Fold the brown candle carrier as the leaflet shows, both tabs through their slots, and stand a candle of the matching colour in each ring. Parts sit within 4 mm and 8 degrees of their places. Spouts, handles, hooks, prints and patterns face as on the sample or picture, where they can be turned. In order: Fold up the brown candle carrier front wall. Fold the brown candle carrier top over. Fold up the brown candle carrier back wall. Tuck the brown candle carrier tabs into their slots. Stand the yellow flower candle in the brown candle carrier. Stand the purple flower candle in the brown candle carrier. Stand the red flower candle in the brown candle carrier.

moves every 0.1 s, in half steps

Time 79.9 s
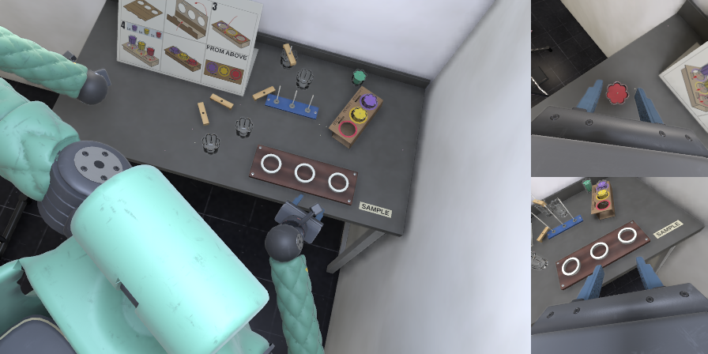C568 R566809354544562565583500444058e571821205 L401821450471576559590500544058e341681400

L499528497e513526519
L501518498
L499508497
hold
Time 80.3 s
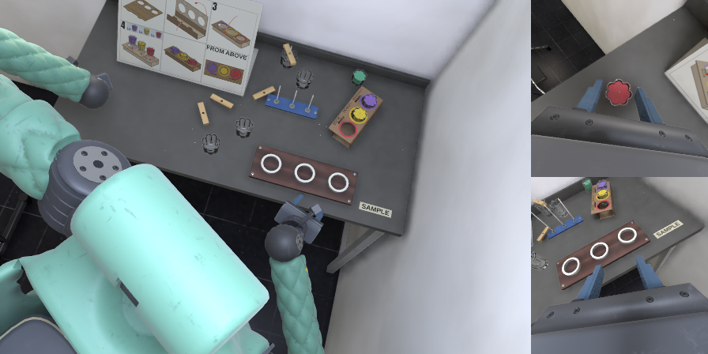C568 R565808354544562566583500444058e571821204 L401827450471576559590500544058e343684402

hold
L502496496500500500497
hold
L501498498500500500497
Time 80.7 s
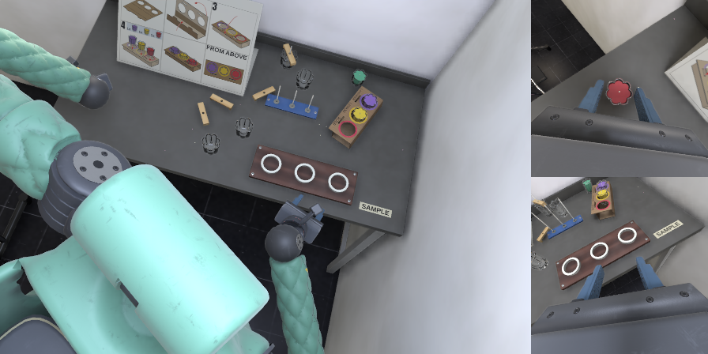C568 R565809354544562566583500444058e571821204 L401827450471576559590500544055e343684402

L499498497500500500497
L499496497500500500497
L499496497500500500497
L501496498502500501497
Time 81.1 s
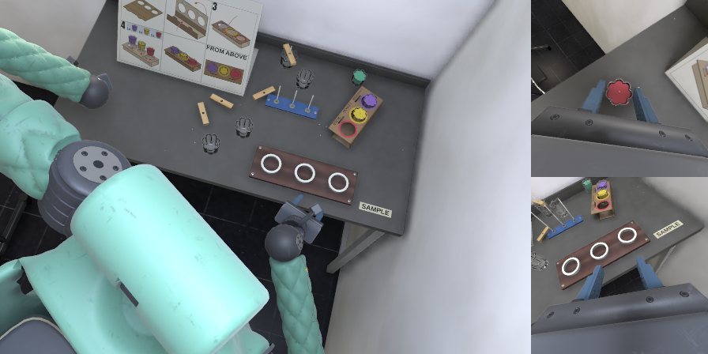C568 R565809354544562566583500444058e571821204 L401827450471576558590500544049e343684402

L501496498502500501497
L499496497500500500497
L499496497500500500497
L499496497500500500497
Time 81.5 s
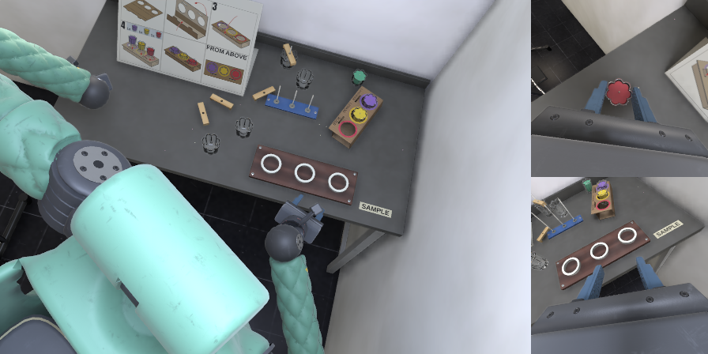C568 R565809354544562566583500444058e571821204 L401827450471575559590500544043e343684402

hold
L500496496500500500497
hold
L501496498501500498497
hold
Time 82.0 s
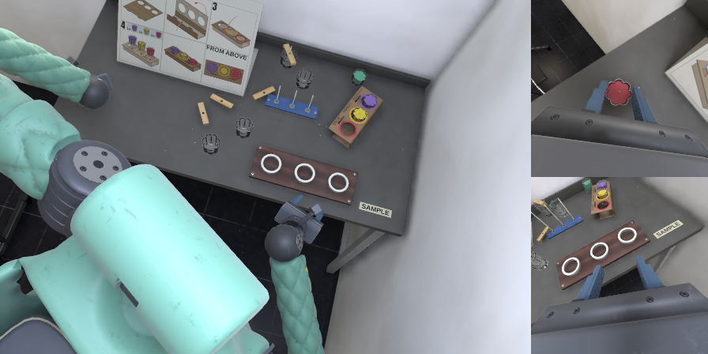C568 R565809354544562566583500444058e571821204 L401827450471576559590500544043e343684402

hold
hold
L500486496
L500472496
L501448498500506500500
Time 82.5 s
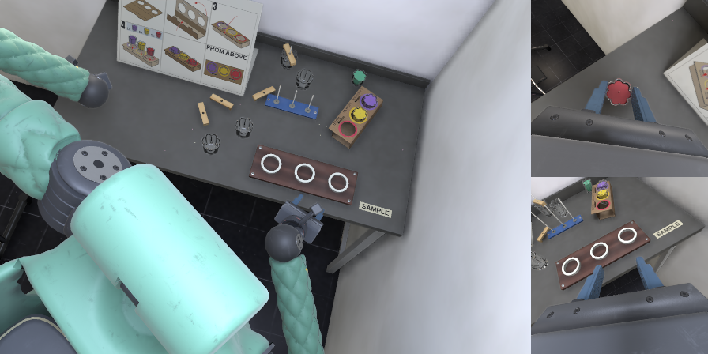C568 R565809354544562566583500444058e571821204 L401824450471576559590500544043e342682401

L503428499502512501500
L518414495502520501500e471456449
L541416492500528500500e475462453
L575442490500532500500e496486489
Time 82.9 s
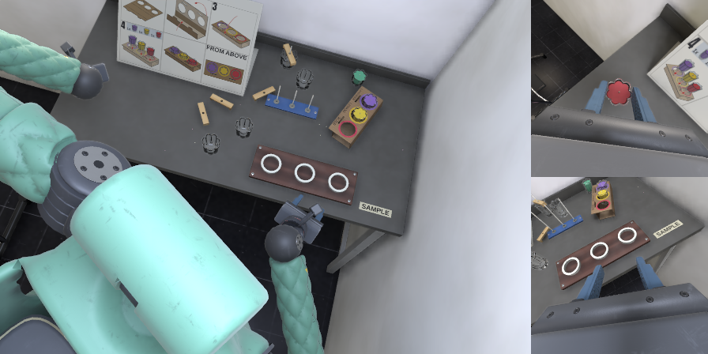C568 R565809354544562566583500444058e571821204 L403811450478576562594500534043e336673390

L604476489500530500500e517520530
L620494489500528500500e531542552
L620498489500528500500e534542555
L618496484501528498500e540542556
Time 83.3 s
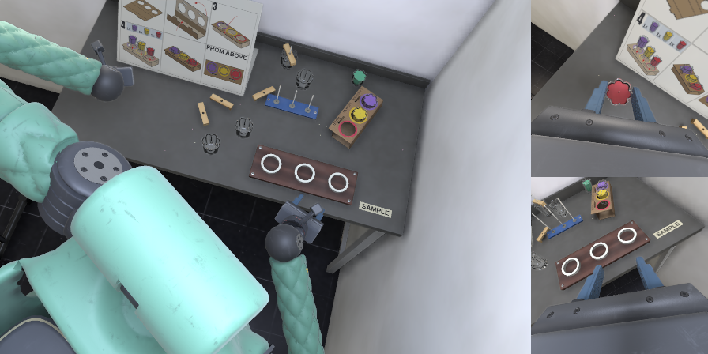C568 R566809354544562565583500444058e571821205 L428806448493576565599500511043e341679399

L615496480503526499500e538546555
L617496479502526501500e545548560
L616494483500528500500e549550556
L618496484500528500500
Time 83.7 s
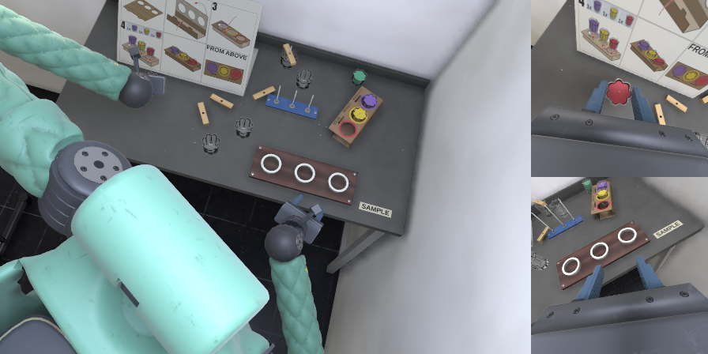C568 R565808354544562566583500444058e570821204 L453806445506576565600500491043e350689410

L615496485501526498500
L618498482501526498500
L616496483500528500500
L617496481500528500500
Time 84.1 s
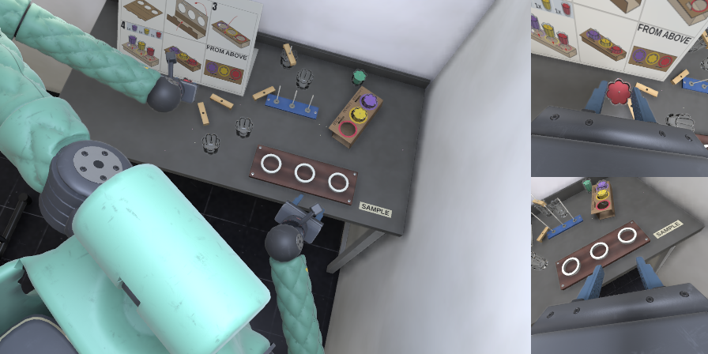C568 R566809354544562565583500444058e570821204 L478806442518576563596500472043e362699422

L618494482501528498500
L615496480501526498500
L617494481500526500500
L617494481500526500500
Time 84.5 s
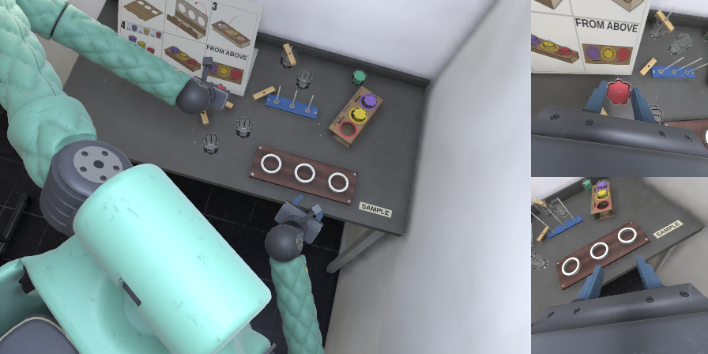C568 R566809354544562565583500444058e570821204 L503806439530576558589500454043e377708431

L618494482501528498500
L615496480501528498500e582532538
L613496479500528500500
L615494480500526500500
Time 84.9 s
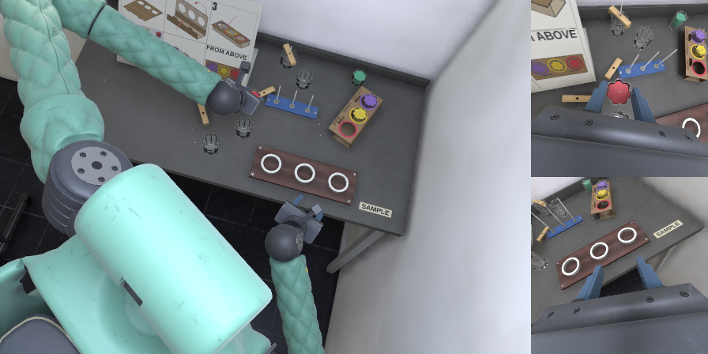C568 R566809354544562565583500444058e570822205 L528806435542575551577500437043e394716440

L615496480500526500500
L617494479501528498500
L615494480501528498500
L613494479500526500500
